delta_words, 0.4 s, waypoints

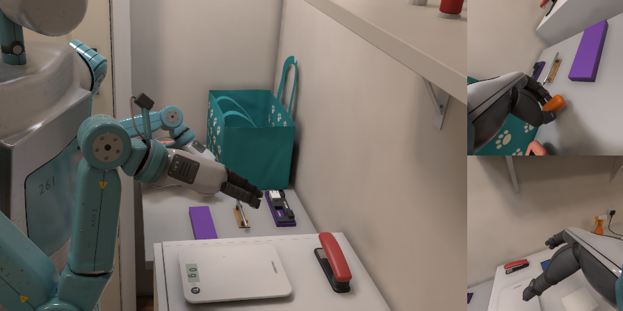R 12 432 751, 39 65 65, 87 -4 -48, 96, tips 15 -12 123, 21 106 124, 4 106 125. L -33 782 1373, 12 99 6, -92 9 39, 19, tips 14 -28 124, 24 -61 125, 6 -62 124. Base. Camera 1530, 3 44 90, 100 -7 0

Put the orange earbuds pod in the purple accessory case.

R right 0t500500500 L right 68 up 37 near 23 tipaway 1 ccw 12 tipright 8 close 15t503480494i498511496m499508497 B500500500
